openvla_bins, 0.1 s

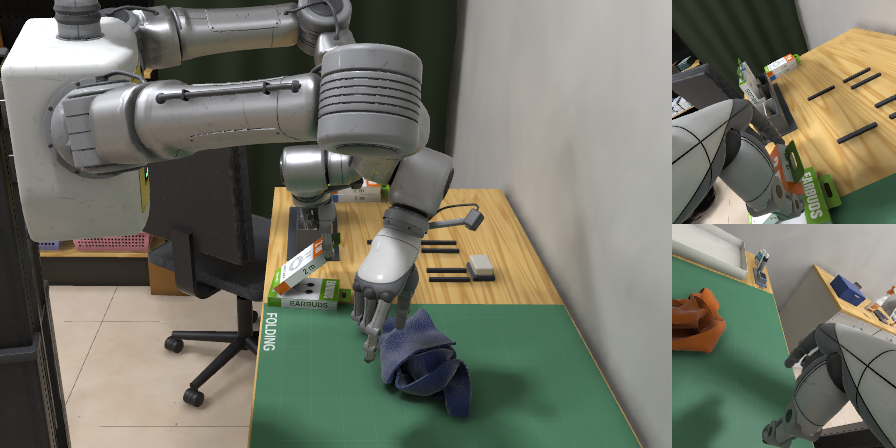R 72 158 1123, -3 90 42, -54 34 -77, 53, tips 11 4 134, 16 99 135, 7 47 80, -11 44 71. L -14 35 1543, 16 88 45, 7 44 -90, 44, tips 12 -9 134, 16 -91 136, 7 -47 73, -11 -44 65. Base. Camera 1636, 2 -90 -43

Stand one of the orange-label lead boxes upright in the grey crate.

128 128 128 128 128 128 130 128 128 128 128 128 128 128 128 128 128 128 128 121 121 125 128 128 128 73 128 128 128 128 128 128 128 128 128 128 128 128 128 128 128
